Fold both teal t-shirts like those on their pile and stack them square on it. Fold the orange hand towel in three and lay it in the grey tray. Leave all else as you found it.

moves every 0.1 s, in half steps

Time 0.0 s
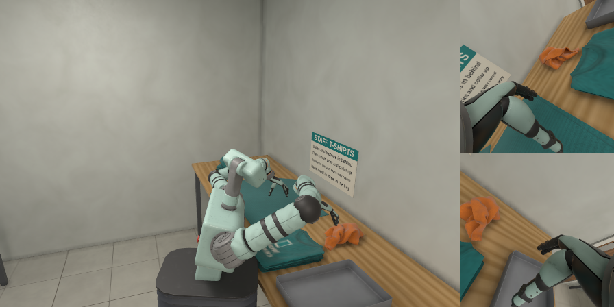C518 R603680544500600500600500494080t513490603i518589604m503590605e564625473 L570697651500600500400500506081t513510603i518411604m503411605e479677669

R498496499 L498496499
B497499502
B489498507
B478496514
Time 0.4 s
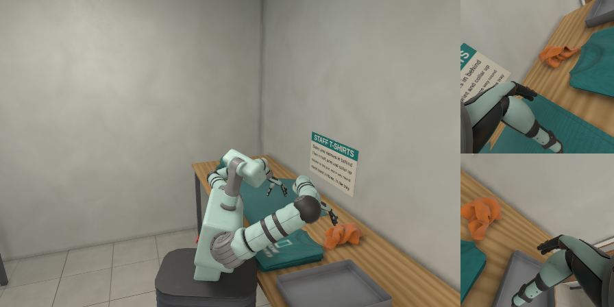C518 R601680546499600500600501496080t513490603i518589604m503590605e562625473 L566698652499600500400499504081t513510603i518411604m503411605e475677668

R487492497 B468494520
B459492526
B451489532
B445488536
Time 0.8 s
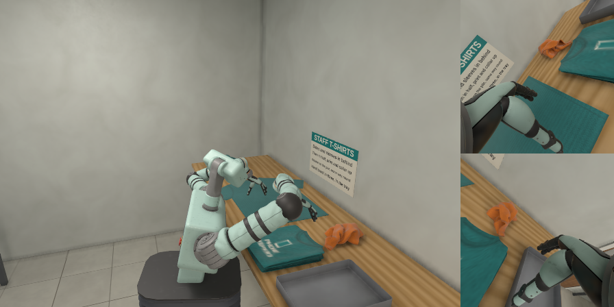C518 R579680553500600500600500505080t513490603i518589604m503590605e549624477 L534697656500600500400500496081t513510603i518411604m503411605e447678664

B441487538
B437486541
B437486541
B438486540
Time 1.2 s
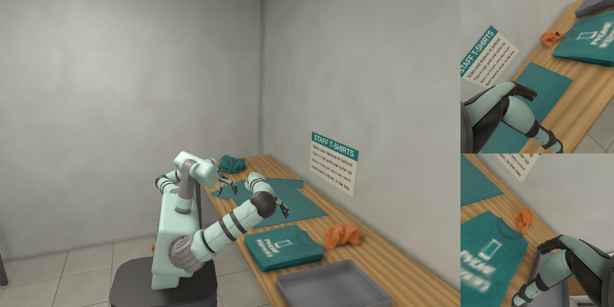C518 R548680560500600500599500517080t513490603i518589604m503590605e529625481 L491697656500600500401500483081t513510603i518411604m503411605e404677654

B441487538
B446489535
B453490531
B461492526
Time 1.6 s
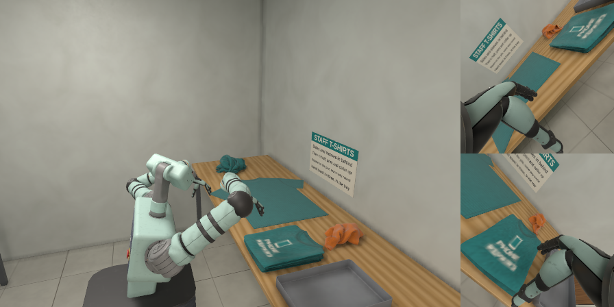C518 R522680563500600500596500527080t513490603i518589604m503590605e511625482 L456697653500600500404500473081t513510603i518411604m503411605e368677641

B470494519
B480496512
B491498506
B498502501
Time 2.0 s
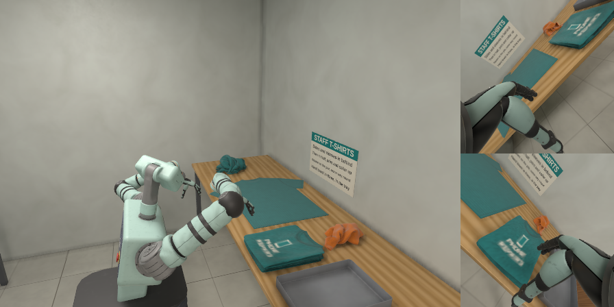C518 R514679563500600500595500530080t513490603i518589604m503590605e504625482 L444697650500600500405500470081t513510603i518411604m503411605e354677635

B501509500
B501517500
B500525499
B500532499
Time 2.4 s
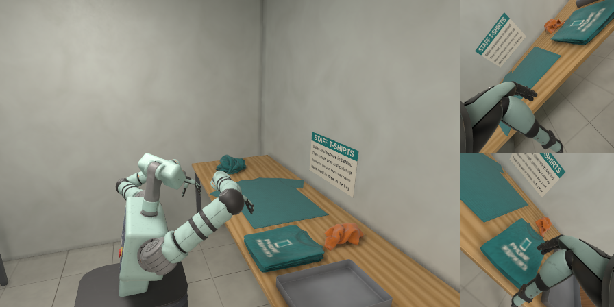C518 R513680569500600500595500530080t513490603i518589604m503590605e501625489 L444697657500600500405500470081t513510603i518411604m503411605e352678642

B500538499
B500544499
B501550499
B501555500
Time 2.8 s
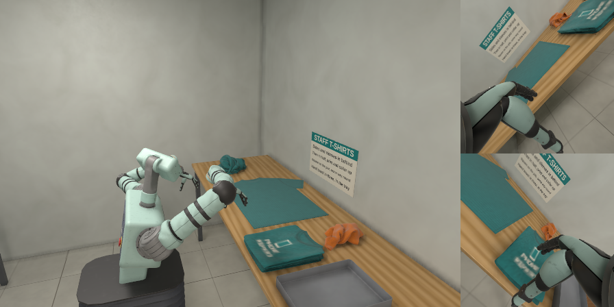C518 R506680590500600500595500530080t513490603i518589604m503590605e495625507 L437697678500600500405500470081t513510603i518411604m503411605e347677660

B500559500
B500563499
B500566499
B500568499
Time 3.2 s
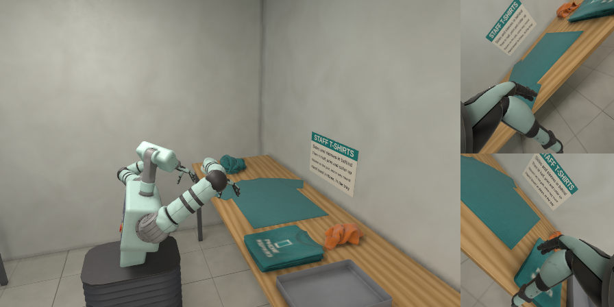C518 R498680618500600500596500530080t513490603i518589604m503590605e487625533 L429697706500600500404500470081t513510603i518411604m503411605e339678687

B500570499
B500570499
B500569499
B500567499
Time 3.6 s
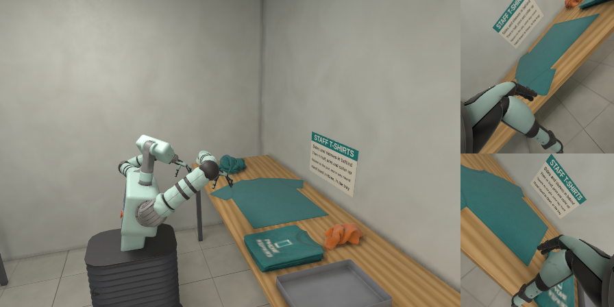C518 R489680647500600500596500529080t513490603i518589604m503590605e478625563 L420697736500600500404500471081t513510603i518411604m503411605e330677717

B500566499
B500563499
B500559500
B500555500
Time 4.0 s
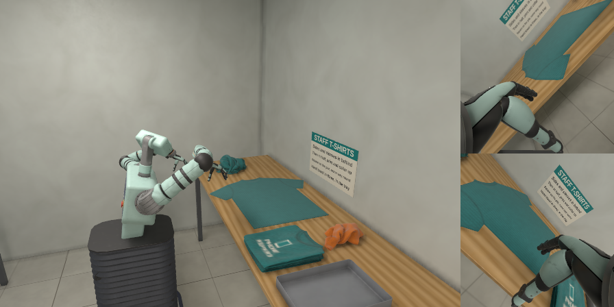C518 R481680674500600500596500529080t513490603i518589604m503590605e470625589 L412697762500600500404500471081t513510603i518411604m503411605e322677744

B500550499
B500544499
B500537500
B500531500
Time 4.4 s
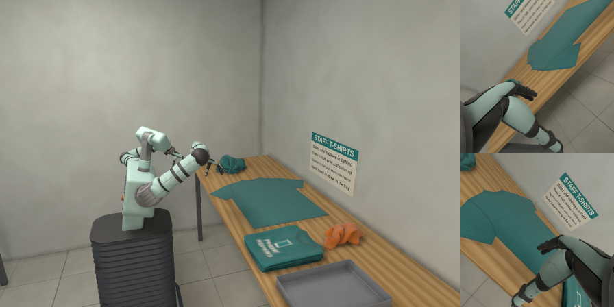C518 R475680691500600500596500529080t513490603i518589604m503590605e464625608 L407697780500600500404500471081t513510603i518411604m503411605e317677763

B500524499
B500517499
B500509500
hold
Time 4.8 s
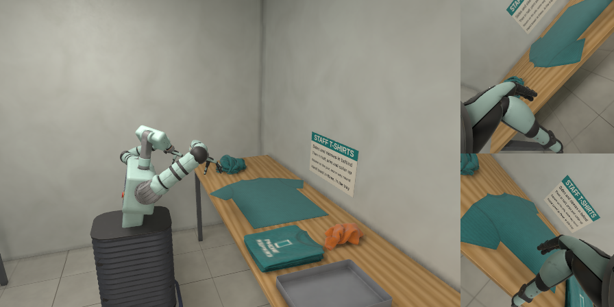C518 R474680697500600500596500529080t513490603i518589604m503590605e462625615 L405698786500600500404500471081t513510603i518411604m503411605e314677771

hold
hold
hold
hold
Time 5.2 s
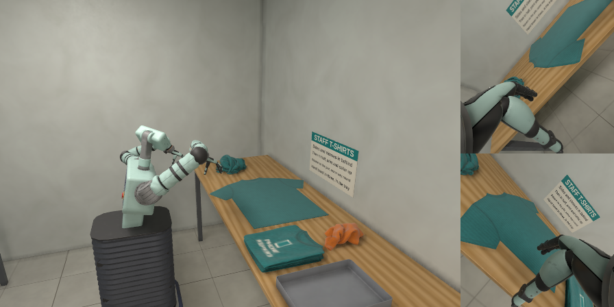C518 R474680697500600500596500529080t513490603i518589604m503590605e461625616 L406697785500600500404500471081t513510603i518411604m503411605e314677771

R498492499 L498492499
R496476495e484470500 L497476497e494468500
R494458493501500498500e471446502 L496458495501500498500e489444499
R495446495e471440502 L495448495e492438502
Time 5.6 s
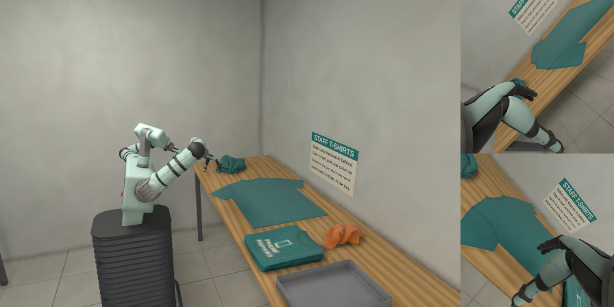C518 R473673696501600500596499529080t513490603i518589604m503590605e458618615 L405691785501600500404501471081t513510603i518411604m503411605e313671770

R497448497e474444503 L495448495e497438505
R499456498e478452504 L499456498e500444506
R504468499e485460504 L504466499501500502500e502454508
R506480498501500502500e490464507 L504476499e502458506
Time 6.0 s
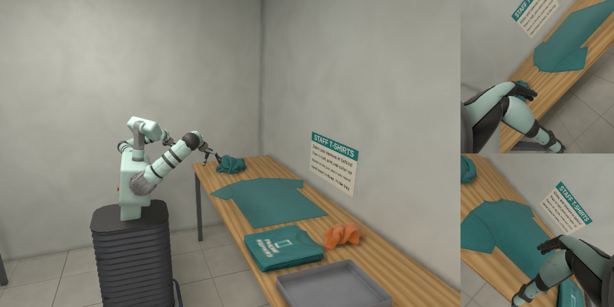C518 R473665697501600500596499529080t513490603i518589604m503590605e453607616 L405683785500600500404500471081t513510603i518411604m503411605e312659771

R503494497e493480506 L502490499
R499500498500500500500 L499498498500500500500
hold
L499494498
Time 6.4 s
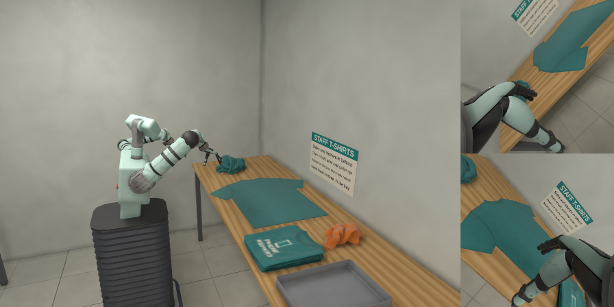C518 R474665697500600500596500529080t513490603i518589604m503590605e452604616 L406683786500600500404500471081t513510603i518411604m503411605e312656772

hold
hold
R491498498504500505500
R485506506510500512500e508508498
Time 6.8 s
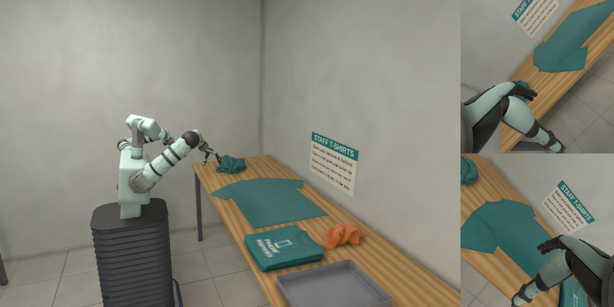C518 R473665697497600502596502529080t513490603i518589604m503590605e452604616 L405682785500600500404500471081t513510603i518411604m503411605e312656772

R476514517517500522500e510512499
R462518529524502535500e518522497
R451516539534504547500e523530494
R441506548541508559500e526536491
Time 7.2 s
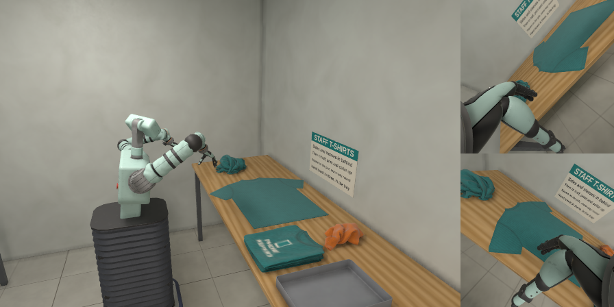C518 R464669704474595518593520529080t513490603i518589604m503590605e456608615 L406682785500600500404500471081t513510603i518411604m503411605e312656772

R436492553548514570500e532546487
R439472558556520582500e535554484
R450446559563528593500e536560480
R474420557566538604500e534564474
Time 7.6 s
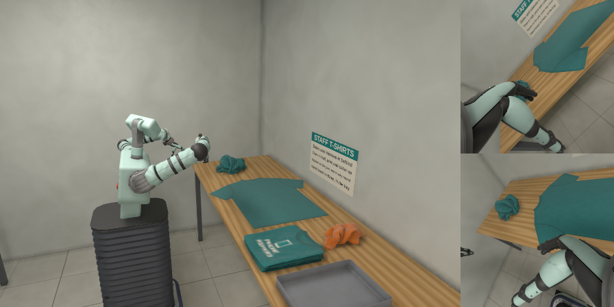C518 R449660721432539562568565534080t513490603i518589604m503590605e462619612 L406682785500600500404500471081t513510603i518411604m503411605e312656772

R511400547569548614500e534570472
R560388529569558622500e533580468
R611394503567564631500e529586463
R658418473565572636500
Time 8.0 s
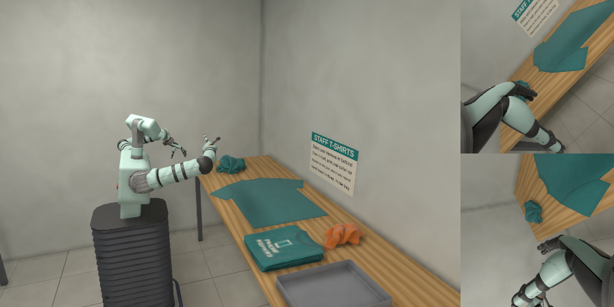C518 R468635727476450583512583554080t513490603i518589604m503590605e469634605 L406682785500600500404500471081t513510603i518411604m503411605e312656772

R697460439561578637500
R714512403559582639500
R716560374560584647500
R697594356570578655500e501584466
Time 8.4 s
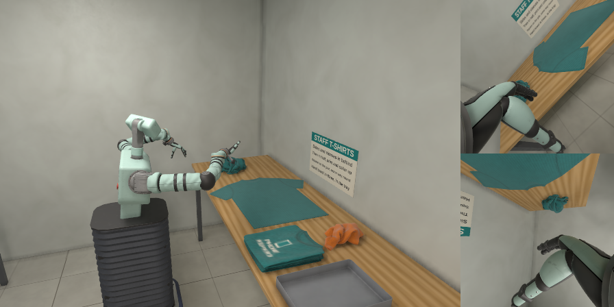C518 R518641703581455538482543589080t513490603i518589604m503590605e472651596 L406682785500600500404500471081t513510603i518411604m503411605e312656772

R662614349579574650500e496578472
R621626352582574639500e491570475
R580634362580574625500e490558478
R546636373577574612500e490552478
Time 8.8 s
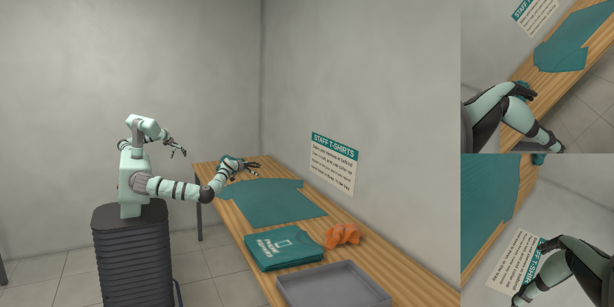C518 R543673671587547486525480595080t513490603i518589604m503590605e470666589 L406682785500600500404500471081t513510603i518411604m503411605e312656772

R520626386569572599500e488548480
R501614400560570589500e486544481
R489600414550564577500
R480582429540556564500
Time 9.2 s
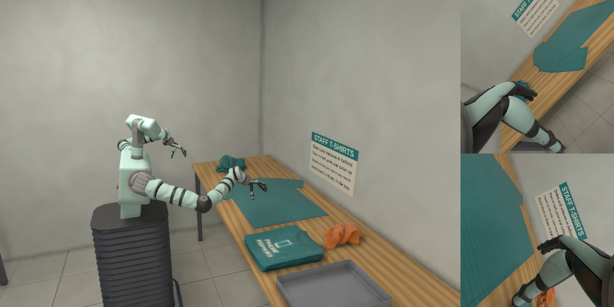C518 R542697652538592486575478562080t513490603i518589604m503590605e467676584 L406682785500600500404500471081t513510603i518411604m503411605e312656772

R478564442531548552500
R479548456524538541500
R483532469516528529500
R488518480509518518500
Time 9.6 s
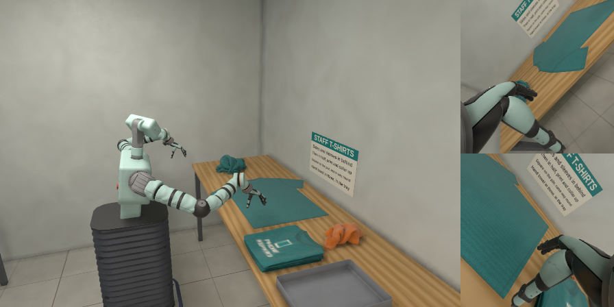C518 R537709643504600499594497534080t513490603i518589604m503590605e465681581 L406682785500600500404500471081t513510603i518411604m503411605e312656772

hold
R497498497501502502500
hold
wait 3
R497496497
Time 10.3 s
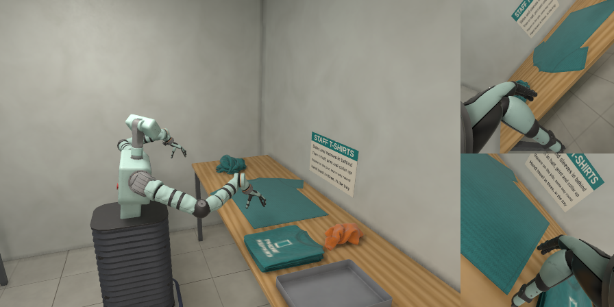C518 R536710642500600500595500530080t513490603i518589604m503590605e465681581 L406682785500600500404500471081t513510603i518411604m503411605e312656772

R497494497
hold
hold
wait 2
L502502499498498499500
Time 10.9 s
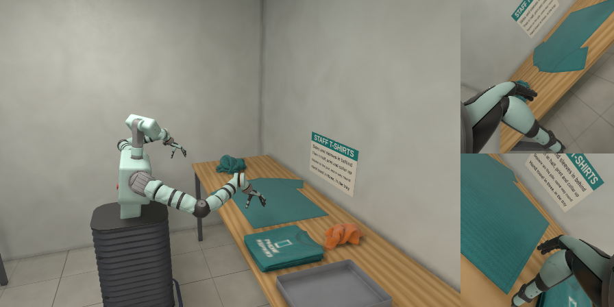C518 R536710642500600500595500530080t513490603i518589604m503590605e465681580 L406682785500600500404500471081t513510603i518411604m503411605e312656772

L507512502e512516507
L513520503495496497500e517534510
L521530502491494496500e522538513
Re501504502 L531540500491494496500e533548514
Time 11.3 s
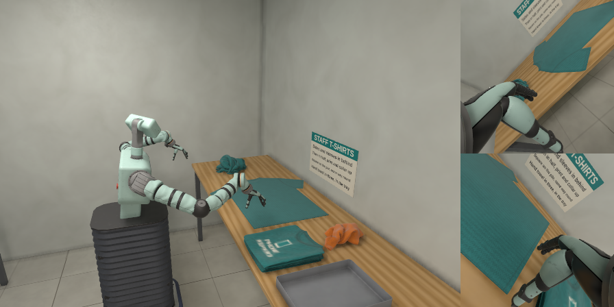C518 R536710642500600500595500530080t513490603i518589604m503590605e465681580 L409688786502600495405500468081t513510603i518411604m503411605e315662773

L544544494491496496500e542558515
L556548486489498497500e557560517
L568552475489500497500e567562517
L580550465491502498500e581558517
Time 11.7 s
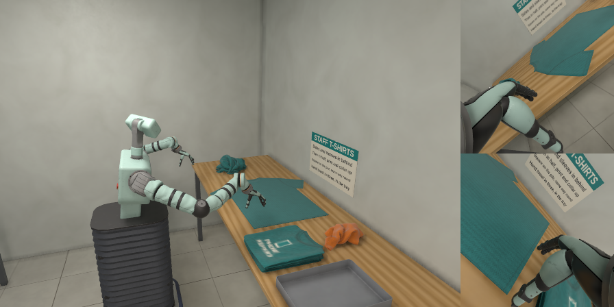C518 R536710642500600500595500530080t513490603i518589604m503590605e465681581 L422699784503599487406499467081t513510603i518411604m503410605e327675777

L591546452494506500500e592550516
L596540442498508499500e599544512
L596528434502510499500e604536507
L595518430504512501500e607522504
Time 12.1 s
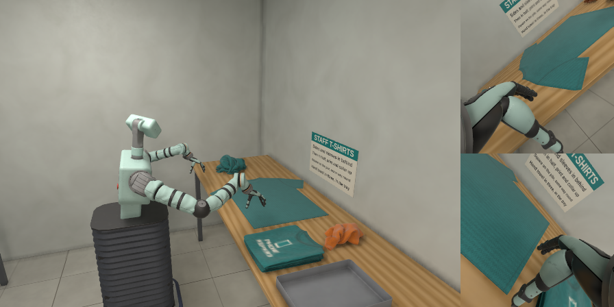C518 R536710642500600500595500530080t513490603i518589604m503590605e465681580 L443709772501599484404496472081t513510603i518411604m503411605e349684780

L588510430508514500500e602508501
L577502433512514499500e593500497
L566496438513512496500e584494495
L554494448512510497500e571488495
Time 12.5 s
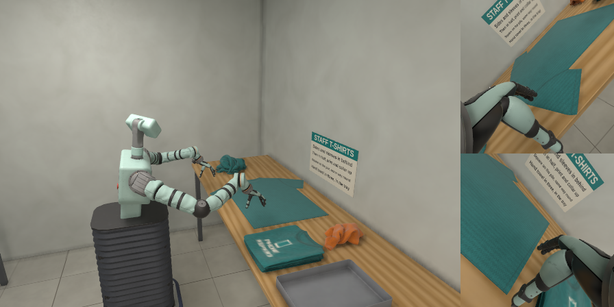C518 R536710642500600500595500530080t513490603i518589604m503590605e465681580 L461711758499600493402498481081t513510603i518411604m503411605e370684780

L543492459512510497500e558488492
L529490469510508497500e542490493
L516492481506504498500e526494495
Le514498498
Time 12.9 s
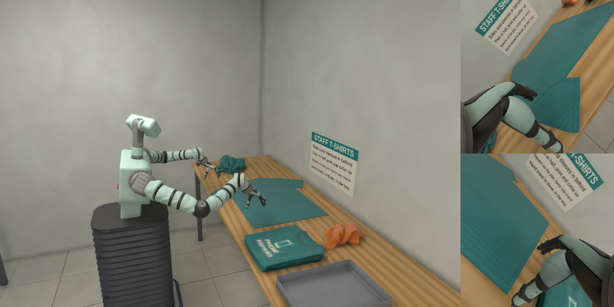C518 R536710642500600500595500530080t513490603i518589604m503590605e465681580 L468710752500600500401500487081t513510603i518411604m503411605e379681779

L499496498
hold
hold
hold
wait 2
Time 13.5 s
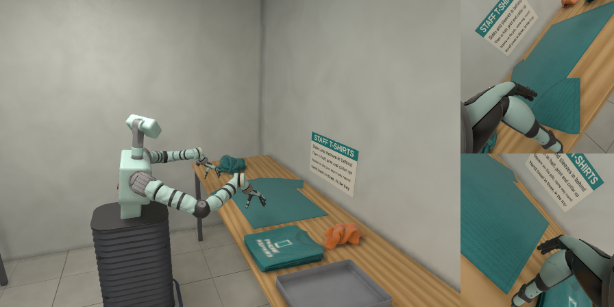C518 R536710642500600500595500530080t513490603i518589604m503590605e465681580 L469710752500600500401500487081t513510603i518411604m503411605e379681779

L498494499
hold
hold
R498498499m500499500 Lm500501500
R499502498t500503501i500498501 L498502499t500497501i500502501
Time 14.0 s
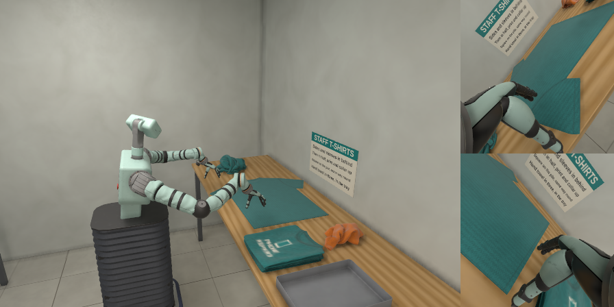C518 R536710642500600500595500530080t513490603i518589604m503590605e465681580 L468710752500600500401500487081t513510603i518411604m503411605e379681780

R499508498t500509503i500494502m500497501 L499510498t500491503i500506502m500503501
R501516496t500504501i500496501m500496500 L501516498t500496501i500504501m500504500
R503522495t500510502i500494502m500495500 L501520496t500490502i500506502m500505500
R503524497t500500499i500501500m500499500 L501524496500502500500t500500499i500499500m500500499
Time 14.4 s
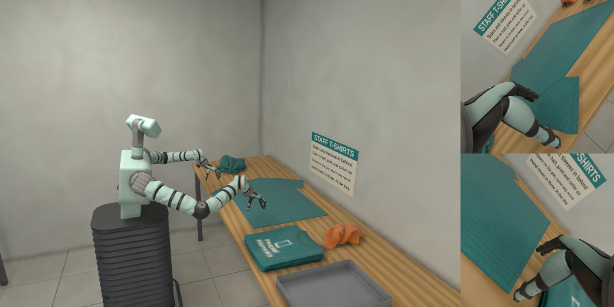C518 R537714641500600500595500530075t513496605i518582606m503585605e464683580 L469714751500600500401500487075t513504605i518418606m504415605e379683779

R503524495t500503499i500500499m500496500 L503524497t500497499i500500499m500504500
R501522496t500501499i500501499m500495500 L503522497t500499499i500499499m500505500
R501522496t500504500i500497499m500493500 L501524498t500496500i500503499m500508500
R503524495t500505500i500495499 L501524498t500495500i500505499m500505500
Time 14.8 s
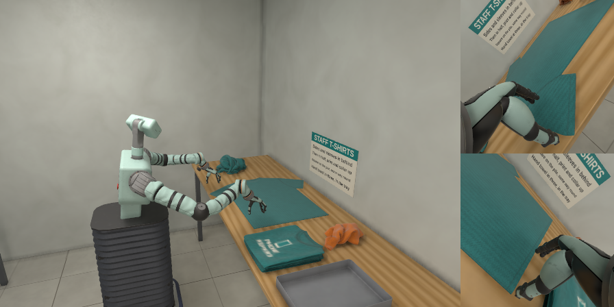C518 R538720641500600500595500530068t513500604i518580607m504580605e463685581 L470720751500600500401500488068t513500604i518420607m504420605e379686777

R503524497t500505500m500495500 L501524498502502499500t500495500m500505500
R503524497t500505500i500493499m500495500 L503524497t500496500i500507499m500505500
R503524497t500505500i500496500m500493500 L503522495t500495500i500504499m500505500
R501524496t500505500i500497500m500495500 L503522497499502498500t500495500m500505500
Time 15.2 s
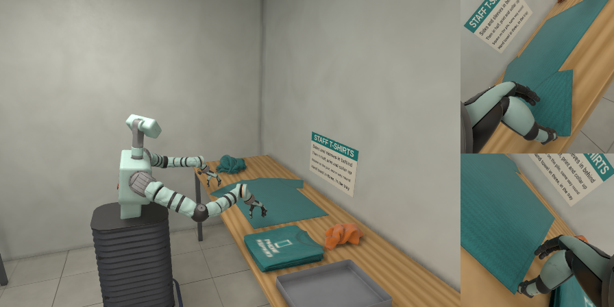C518 R539726640500600500595500530055t513506605i517573606m504574606e463687582 L471726750500600500401500489056t513495605i518427605m504426605e379690776

R501522496t500504500i500496500m500495500 L501524498i500505500m500505500
R503522497t500504500m500495500 L501524498t500496500i500505500m500505500
R503522497t500504500i500496500m500495500 L501522498t500496500i500506500m500505500
R501516498t500504500i500496500m500495500 L501516498t500496500i500505500m500505500
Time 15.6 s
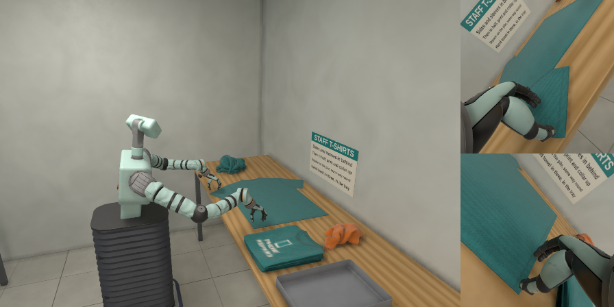C518 R540732640500600500595500530045t513510605i517569606m504568606e462689583 L472732750500600500401500490045t513490605i517433605m504432605e379693774

R499510496t500504500i500495500m500495500 L501510498500502500500t500496500i500504500m500505500
Rt500504500i500495500 Lt500496500
Rt500509499i500494499m500496499 Lt500492499i500505499
Rt500501500i500498500m500499500 Lt501483497i500511498m500505499
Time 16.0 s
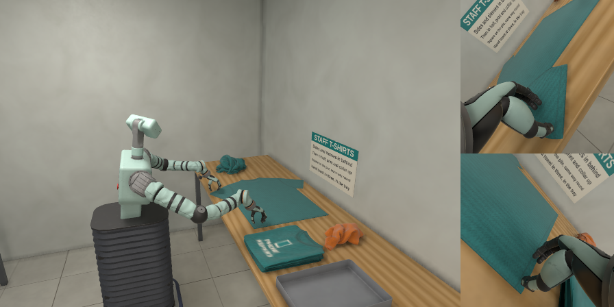C518 R540733639500600500595500530035t513516604i517563605m504563605e462690583 L472733750500600500400500490035t513485604i517437605m504437605e379694774

Lt500498500i500501500m500501500
Rt500498500m500501500 Lt500504501i500496501m500499500
R499500498t500499500 L498500499
R499504498 L498504499
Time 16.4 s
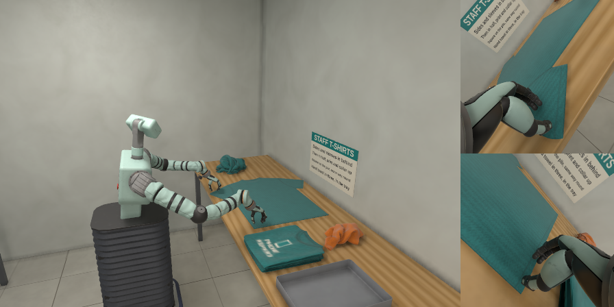C518 R540733639500600500595500530034t513516604i517563606m504563605e462690583 L472733750500600500400500490031t513481604i517438605m504438605e379694774

R498504501 L498506499
R498504501 L498504499
R498506499 L498504499
R498506499 L499506498
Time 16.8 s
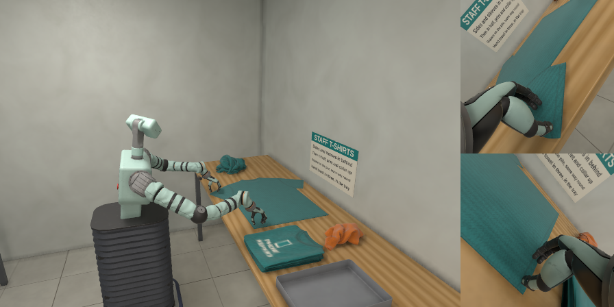C518 R540736639500600500595500530034t513516604i517563606m504563605e461690584 L472735750500600500400500490035t513484605i517437605m504437605e379695773

R498504499 L500506500
R498504499 L498504501
R498506499 L498504499
R496506499 L498504499
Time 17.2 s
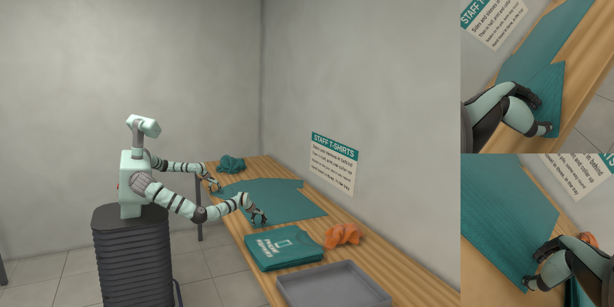C518 R541737639500600500595500530034t513516604i517563606m504563605e461691584 L472737750500600500400500490035t513484605i517437605m504437605e378695773

R498504499 L499504498
R498504499 L499504498
R498504499 L498504499
R498504499 L498506499
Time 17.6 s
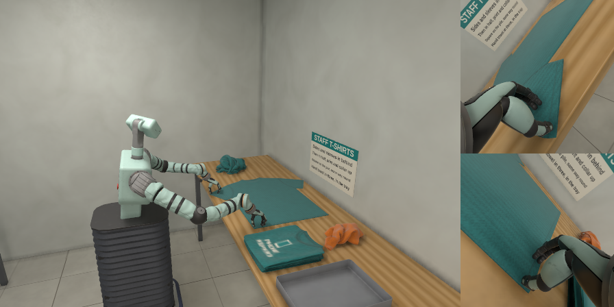C518 R540739639500600500595500530034t513516604i517563606m504563605e461692584 L472739750500600500400500490035t513484605i517437605m504437605e378696772

R498504499 L498506499
R498506499 L498506499
R498496499 L500496500t500501500
L500496500
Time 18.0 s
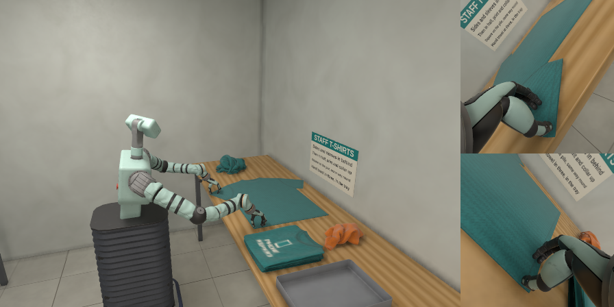C518 R540739639500600500595500530035t513516604i517563606m504563605e461692585 L472739750500600500400500490035t513484605i517436605m504436605e379696772

R500498500i501500499 Lt500502500
hold
Rm500501501
Ri500501500
L498500499i501500500
R498502499m499501500 L498502499
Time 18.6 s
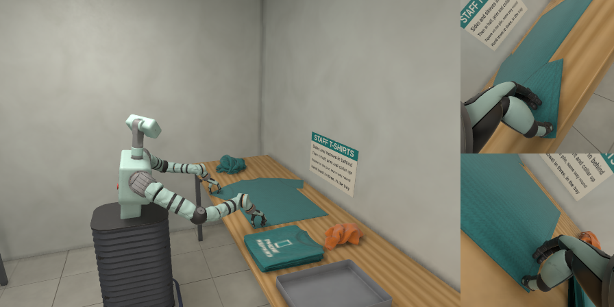C518 R540739640500600500595500530035t513516604i518563605m504563605e461692585 L472739750500600500400500490035t513485605i518437605m504437605e378696772

R498504499 L498504499
R498504499 L498506499t499501500
Ri500500501m500501501
Li500501500
